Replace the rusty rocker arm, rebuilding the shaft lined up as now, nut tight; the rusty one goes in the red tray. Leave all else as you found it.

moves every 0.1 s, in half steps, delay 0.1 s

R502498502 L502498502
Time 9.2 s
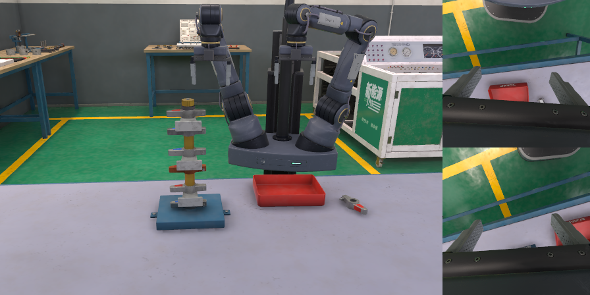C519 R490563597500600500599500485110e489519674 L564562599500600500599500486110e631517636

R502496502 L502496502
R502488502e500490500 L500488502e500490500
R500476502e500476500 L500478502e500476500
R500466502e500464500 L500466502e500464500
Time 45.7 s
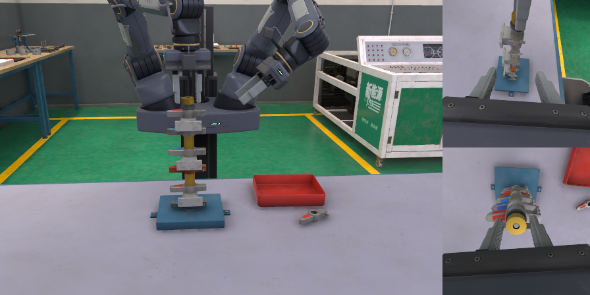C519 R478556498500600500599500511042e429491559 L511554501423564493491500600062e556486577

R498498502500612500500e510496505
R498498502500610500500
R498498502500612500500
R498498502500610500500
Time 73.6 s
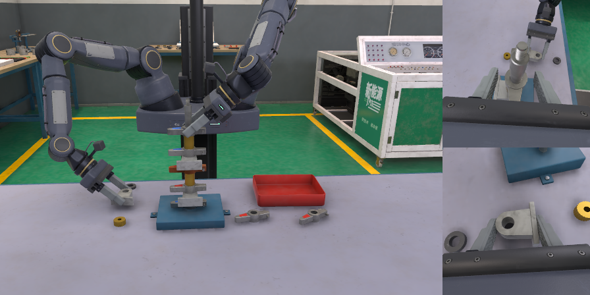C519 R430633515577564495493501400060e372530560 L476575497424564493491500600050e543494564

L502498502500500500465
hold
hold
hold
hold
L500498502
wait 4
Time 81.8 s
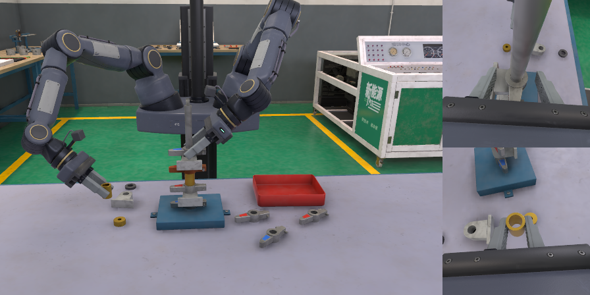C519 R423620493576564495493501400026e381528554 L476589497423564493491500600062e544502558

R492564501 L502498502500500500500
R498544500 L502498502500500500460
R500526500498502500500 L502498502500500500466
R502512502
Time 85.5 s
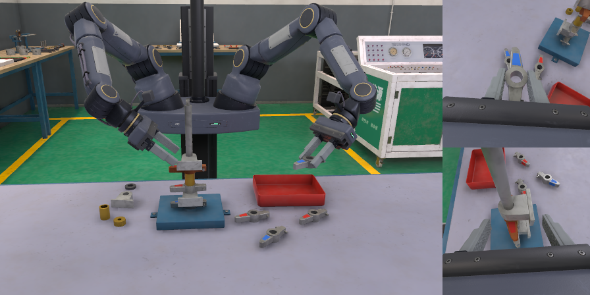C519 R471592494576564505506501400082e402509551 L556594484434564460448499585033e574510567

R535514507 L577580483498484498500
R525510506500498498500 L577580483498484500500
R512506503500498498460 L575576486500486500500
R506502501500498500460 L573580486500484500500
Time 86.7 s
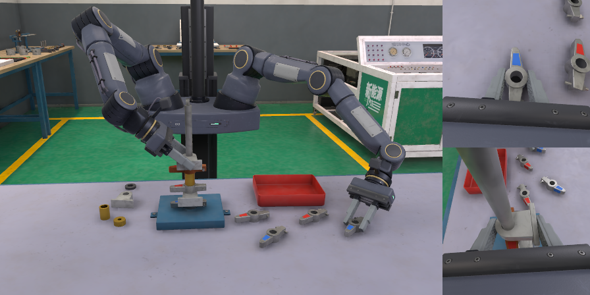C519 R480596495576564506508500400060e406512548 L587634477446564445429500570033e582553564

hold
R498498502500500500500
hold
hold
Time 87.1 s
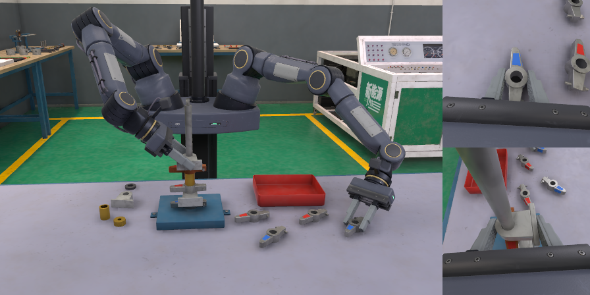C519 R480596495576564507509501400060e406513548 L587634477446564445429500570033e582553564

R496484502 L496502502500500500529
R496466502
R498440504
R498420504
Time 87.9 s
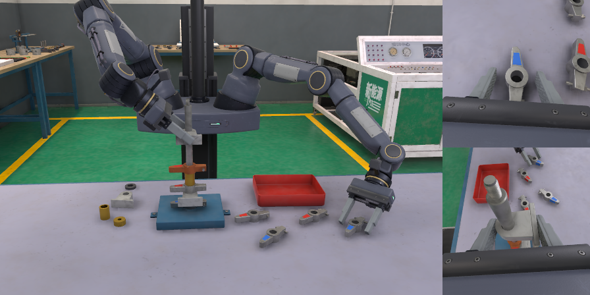C519 R480573495576564507508501400060e407498556 L587635477446564445429500570062e582552564

R498402502 L493450511500502500500
R496400502 L479436514500504500500
R492406503 L449438518500510500500
R482416502 L421448521500516500500
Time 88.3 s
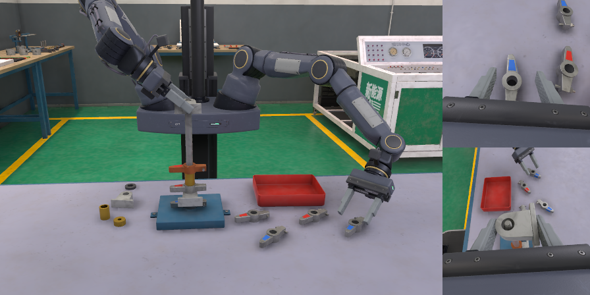C519 R480556495576564507508501400060e408492560 L585626479445564446430500571062e583543564

R462446497 L402460522500518500500
R435472493 L394462525500518500500
R407490492 L390462525500520500500e467438495
R393500493 L394462525500520500500e463446491
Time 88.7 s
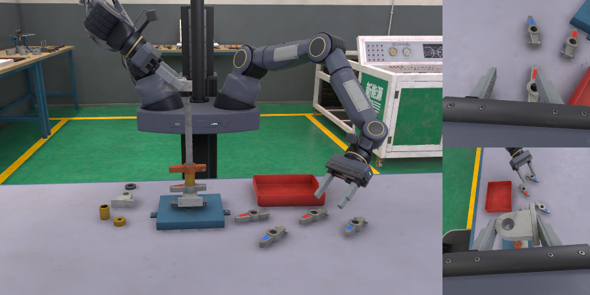C519 R473544494576564507508501400060e406489564 L567617483440564453438500579062e580527565

R391504493 L394462525500520500500e463450493
R399504494 L392462523500520500500e465456495
R425502496 L392462523500520500500
R454500498 L394464525500520500500
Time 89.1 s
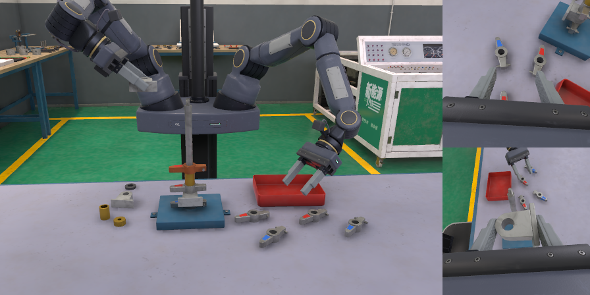C519 R452544493576564507508500400060e398491566 L545610488434564461450500586062e573516564

R480500500 L394464525500520500500
L394464525500520502500
L392462525500520502500
L394462525500520500500
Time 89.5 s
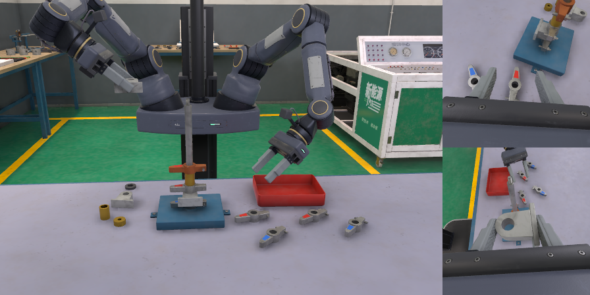C519 R445545492576564507508501400060e397493565 L520602493428564472464500593062e564506563

L396466523500520500500
L393470521500520500500
L393488515500520500500
L392506509500518500500
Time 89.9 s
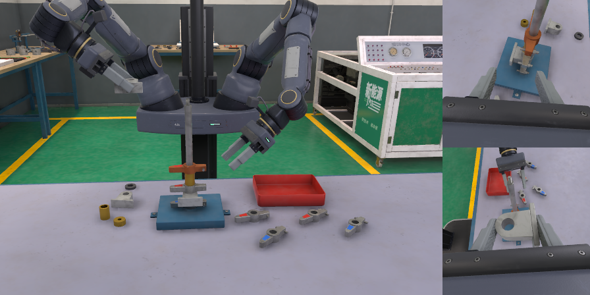C519 R445545492576564507508501400060e397493565 L501596497426564481476500597062e556503562

L404520504500518500500
L424522500500514500500
L448520498500510500500
L464514499500506500500
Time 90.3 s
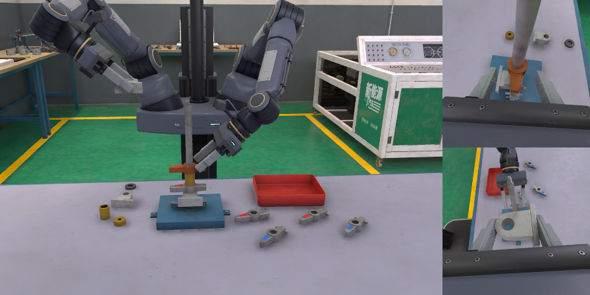C519 R445545492576564507508501400060e397493565 L481599497424564491488500599062e546507556

L484506501
hold
L502500502
L502498502500500500460
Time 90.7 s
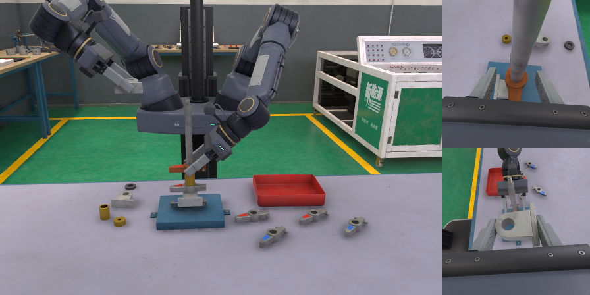C519 R445545492576564507508501400060e397493565 L476601497424564493491500600062e543509554

L502498502500500500460
L500498502500500500460
hold
L500500502500500500460
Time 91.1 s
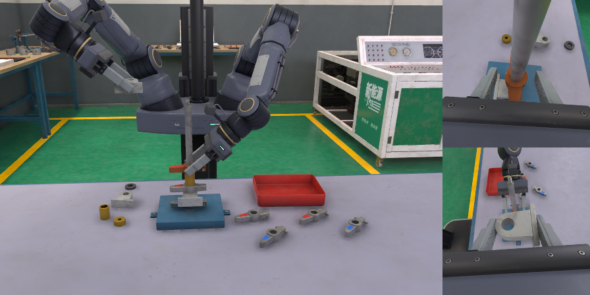C519 R445545492576564507508501400060e397493565 L476601497424565493491500600053e543509554

L502498502498500500460
L502498502498500500466
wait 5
R502496504
hold
hold
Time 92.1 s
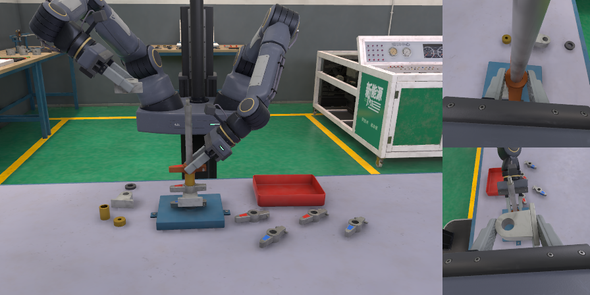C519 R445545492576564507508501400060e397493565 L476601497424564493491500600033e543509554

R502498502
hold
L504496502
L504486502
L504468502
L502438502500500502500
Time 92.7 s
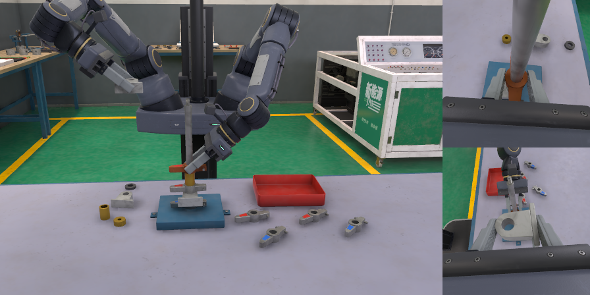C519 R446545492576564507508501400060e397493565 L476601497424565493491500600033e543509554

L502412502
L504392502
L504388502
L504390502
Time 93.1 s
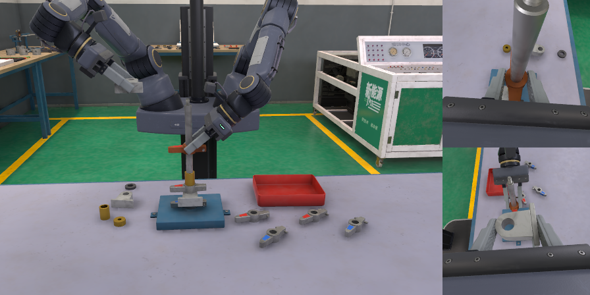C519 R446545492576564507508501400060e397492566 L476585497424565493491500600033e542500559

L504392502
L504390500
L504392500
L504392500
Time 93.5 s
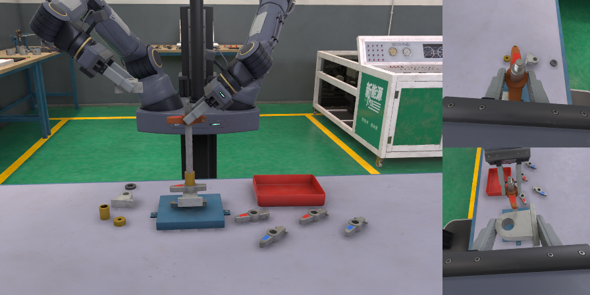C519 R446545492576564507508501400060e397492566 L476565497424565493491500600033e541490567

L506394501
L518410504
L535432509500498500500
L560464517500494500500
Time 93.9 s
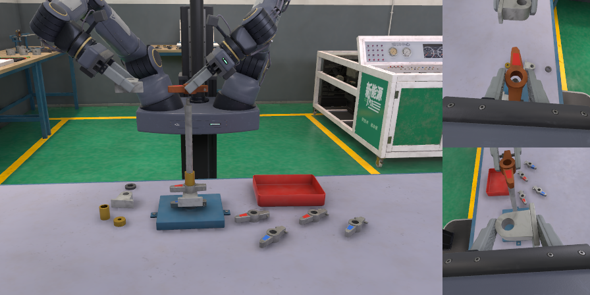C519 R446545492576564507508501400060e397492565 L480544498424564493490500600033e542483575

L582486523500492500500
L601502532500492502500
L605514533500492502500
L603536535500490500500
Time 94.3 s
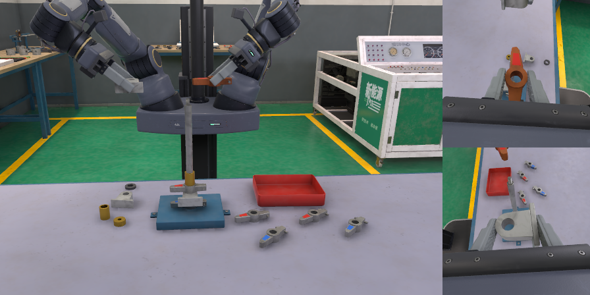C519 R446545492576564507508501400060e397493565 L496543502424564489485500599033e548480581

L589556537500490498500
L571574536500490500500
L559586535500490500500
L553596534500490500500
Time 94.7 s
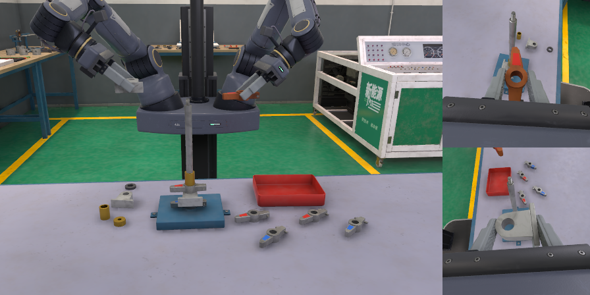C519 R446545492576564507508501400060e397493565 L515559510425564482477500597033e558479587

L551598532500490500500
L549598534500492500500
L549598534502492500500
L549598534500490500500
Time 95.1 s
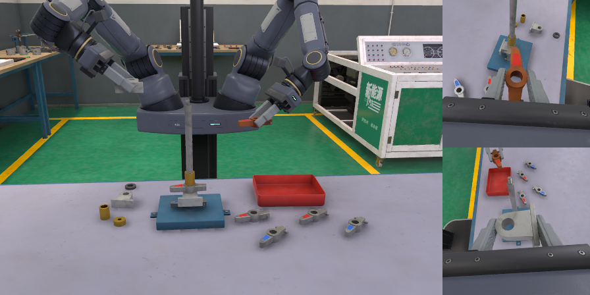C519 R446545492576564507508501400060e397493565 L525579516426564478471500596033e564485584

L549598532500490500500
L547598534500490498500
L547598532500492498500
L547598532500492500500
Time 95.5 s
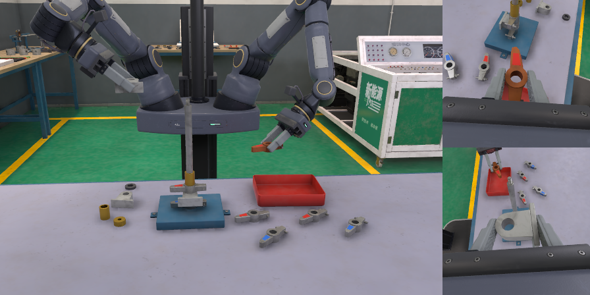C519 R446545492576564507508501400060e397493565 L533597522428564473465500594033e571492580

L545598528500490500500
L532602521500490500500
L517602513500490500500
L508590505500492500500
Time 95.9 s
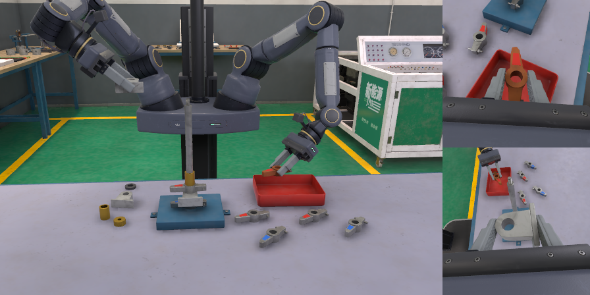C519 R446545492576564507508501400060e397493565 L541619526430564468459500591033e581506576

L502568504500494500500
L500544502
L498526502500498498500
L500510500
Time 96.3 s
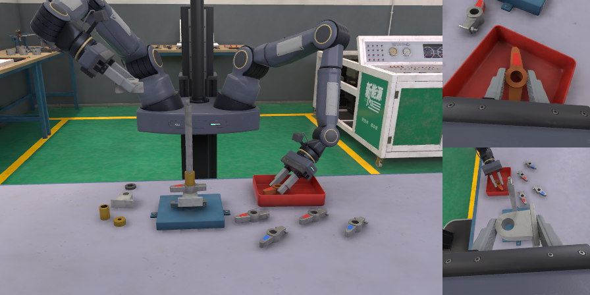C519 R446545492576564507508501400060e397493565 L542633527431564466455500589033e586521573

hold
hold
hold
L498502502500500500529
hold
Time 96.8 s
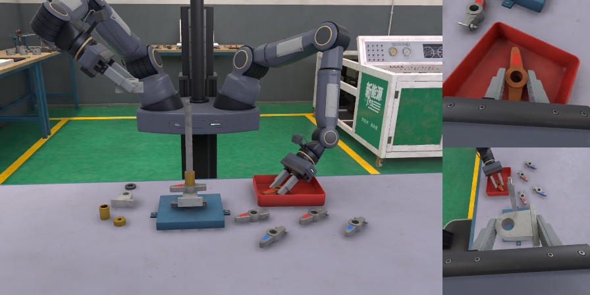C519 R446545492576564507508501400060e397493565 L542633527432565466455500589033e586521572

hold
hold
hold
hold
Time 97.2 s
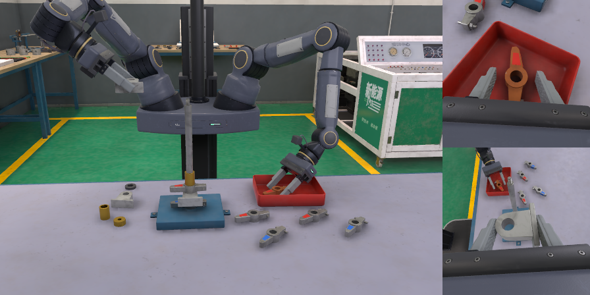C519 R446545492576564507508501400060e397493565 L542633527432565466455500589062e586522572

hold
L500488500
L500474500
L500450502
L500432502
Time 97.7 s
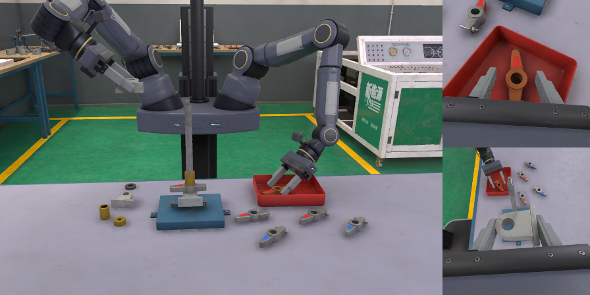C519 R446545492576564507508501400060e397493565 L542630526432565466455500589062e585519573

L503426494
L511436483500498502500
L525460466
L536484449500496500500
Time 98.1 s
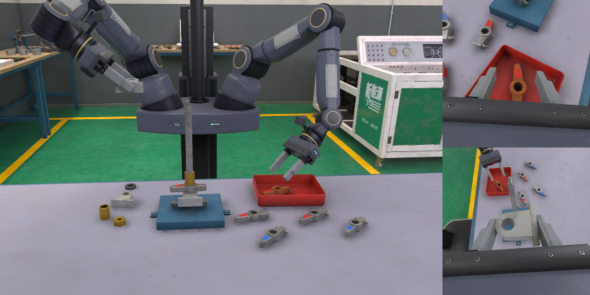C519 R446545492576564507508501400060e397493565 L544617524432564465454500589062e582508576

L545506434500496500500
L554514421498496500500
L557520419498496500500
L558518421500494500500
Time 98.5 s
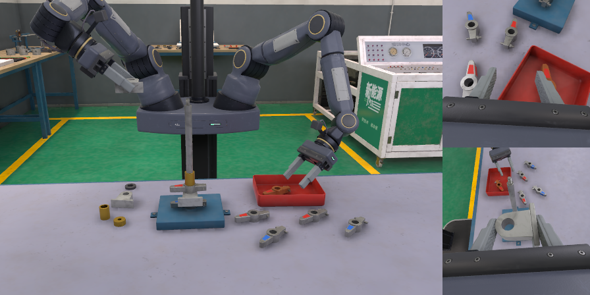C519 R446545492576564507508501400060e397493565 L553618509432564463452500588062e581512572

L552516427
L545514434500496500500
L532512453498496498500
L520506472
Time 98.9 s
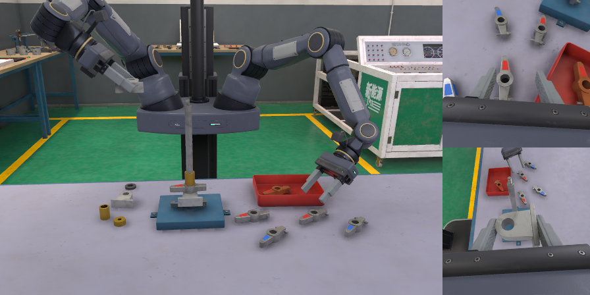C519 R446545492576564507508501400060e397492565 L564622495433564462450499587062e580524565

L509502489
hold
L500500500
hold
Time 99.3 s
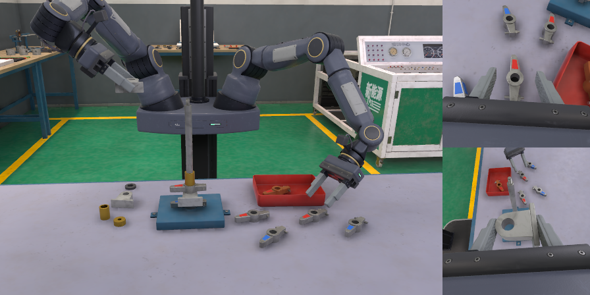C519 R446545492576564507508501400060e397492565 L566622492434564461449500586062e580528564

hold
hold
hold
L498496502
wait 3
L494510499
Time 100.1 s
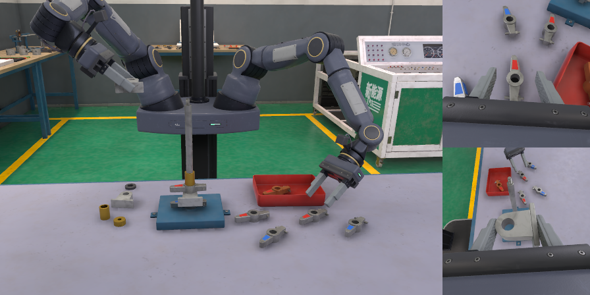C519 R446545492576564507508501400060e397492565 L565622492434564461449500586062e580528564

L490522497
L485540493
L485548493
L488546495
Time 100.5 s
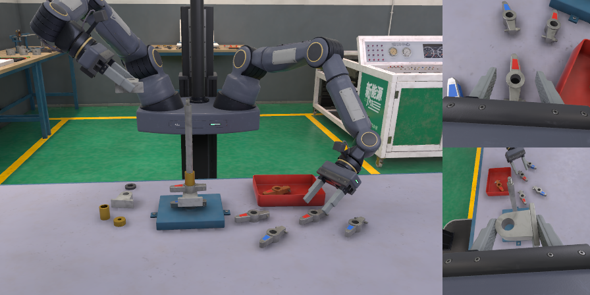C519 R446545492576564507508501400060e397492565 L563628491434564461449500586062e579532563

L494532499
L496516500
hold
hold
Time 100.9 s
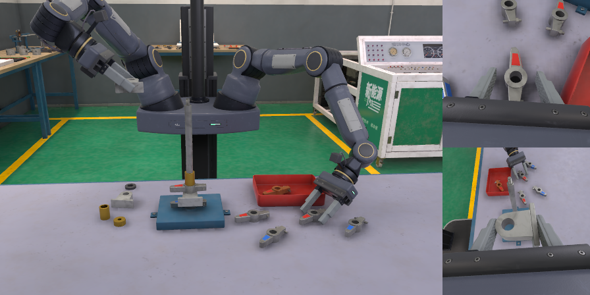C519 R446545492576564507508501400060e397492565 L562634490434564461449500586062e579538561

L500496502500500500460
L500498502500500500460
L500498502500500500460
L500498502500500500460
L500498502500500500462
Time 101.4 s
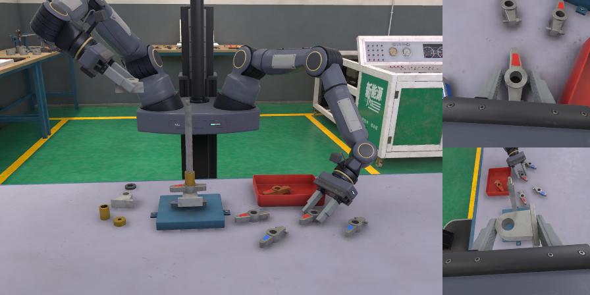C519 R446545492576564507508501400060e397492565 L562634490434564461449500586038e579538561

hold
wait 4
L498484500
L498468500
L492438501500502500500
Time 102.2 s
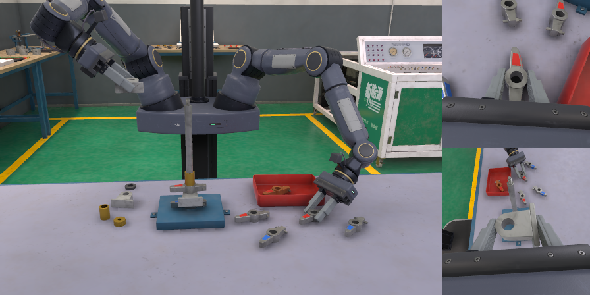C519 R446545492576564507508501400060e397492565 L562634490434564461449500586033e579538561

L482416505500504500500
L462400507500508500500e476416506
L445400509500510500500e468416507
L434400508500512502500e463418509
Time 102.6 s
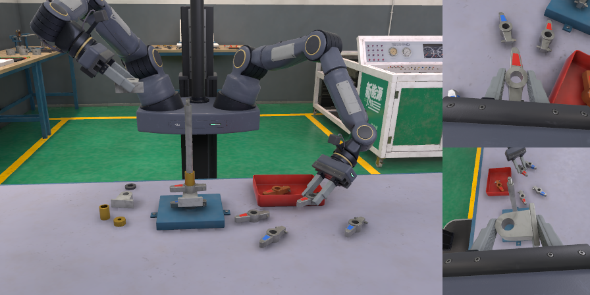C519 R446545492576564507508501400060e397492565 L557616491433565463452500588033e575519563

L435404510500512502500
L435402510500512500500
L433402510500512500500
L435404510500512500500
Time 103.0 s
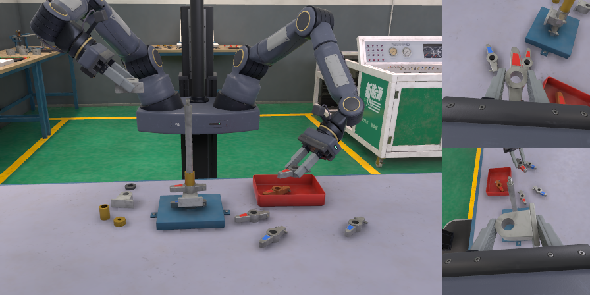C519 R446545492576564507508501400060e397492565 L545599492430564468458500591033e569507566

L435404510500512502500
L435402510498512502500
L435402512498512500500
L435402510500512500500
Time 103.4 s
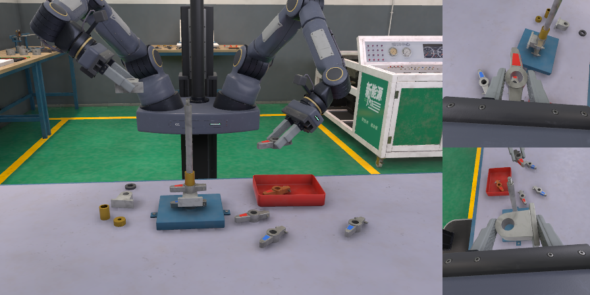C519 R446545492576564507508501400060e397492565 L532580494428564474466500594033e562495571

L433404510500512500500
L426408508500512502500
L422416509500512500500
L412428507500512500500
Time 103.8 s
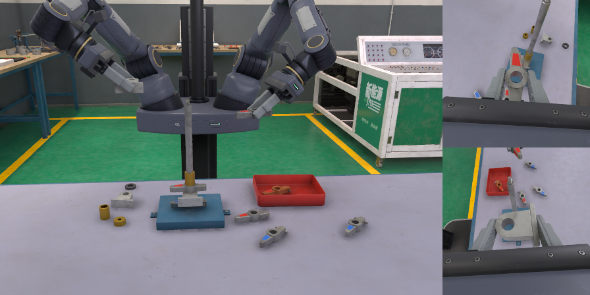C519 R446545492576564507508501400060e397492565 L517561495426564480474500597033e555486576

L404442508500514500500
L394460507498514502500
L392476505498512502500
L394490503500512502500
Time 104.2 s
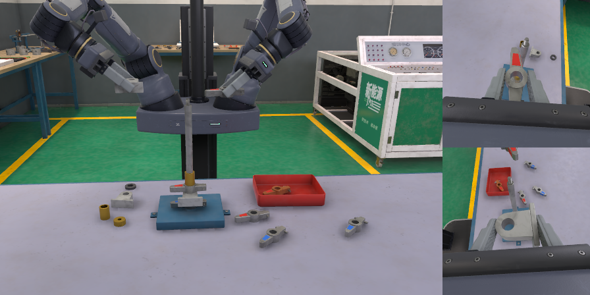C519 R446545492576564507508501400060e397492565 L498549497425564487483500599033e548482577

L404500502500510500500
L432504502500506500500
L456502504498504500500
L482500504
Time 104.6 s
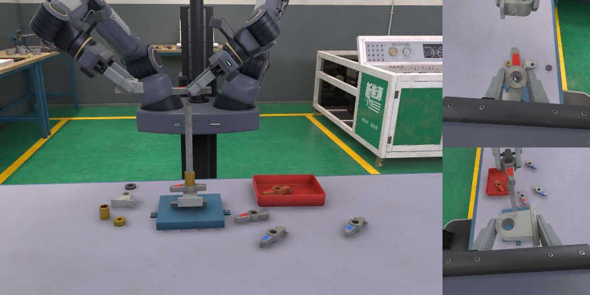C519 R446545492576564507508501400060e397492565 L478548497424564493490500600033e540484573

hold
hold
L502496502
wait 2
L502510504
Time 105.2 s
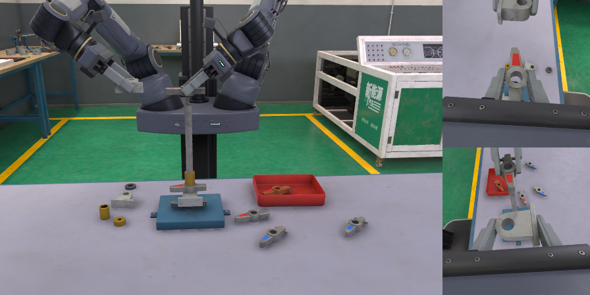C519 R446545492576564507508501400060e397492565 L476549497424564493491500600033e539484573

L502524504
L502534504
L502536504
L502540504
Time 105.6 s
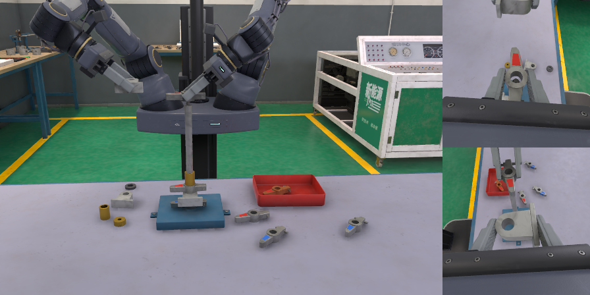C519 R446545492576564507508501400060e397492565 L476553497424564493491500600033e539485572

L502548502
L500566502
L500584502
L502596502
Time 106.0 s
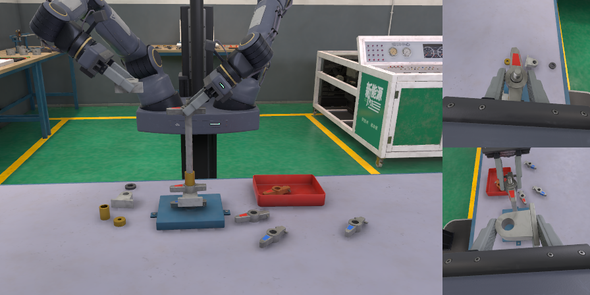C519 R446545492576564507508501400060e397492565 L476566497424564493491500600033e540490566

L502598502
L502594504500500500500
L500596504
L500586502
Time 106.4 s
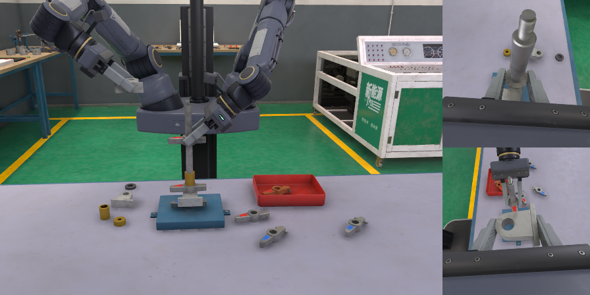C519 R446545492576564507508501400060e397492565 L476584497424564493491500600033e541498560

L500574502
L502550502
L502530502
L500512502
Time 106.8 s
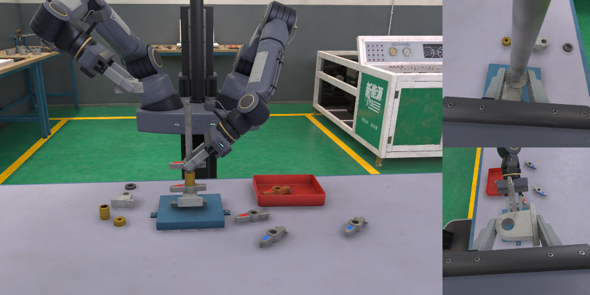C519 R446545492576564507508501400060e397492565 L476600497424564493491500600033e541508554

hold
hold
R506498503 L500500502500500500529
R514500503
